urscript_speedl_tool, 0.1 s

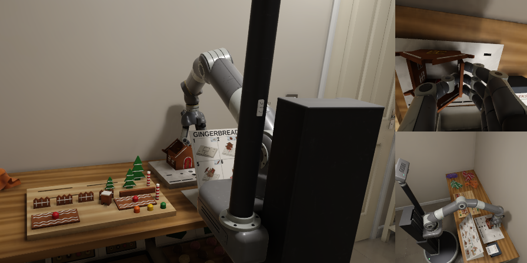R 18 485 1504, 10 99 5, 88 -11 47, 2, tips 0 -14 175, 30 11 178, 0 11 178, -30 11 178. Base. Camera 594, 2 26 96, 100 -7 0

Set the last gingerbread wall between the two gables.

speedl(in_tool([0.003, -0.001, 0.023, 0.00, 0.00, 0.00]), a=5)
rq_move(255)
set_thumb([0.000, 0.000, 0.000])
set_index([0.000, 0.000, 0.000])
set_middle([0.000, 0.000, 0.000])
set_ring([0.000, 0.000, 0.000])
set_base([0.000, 0.000, 0.00])
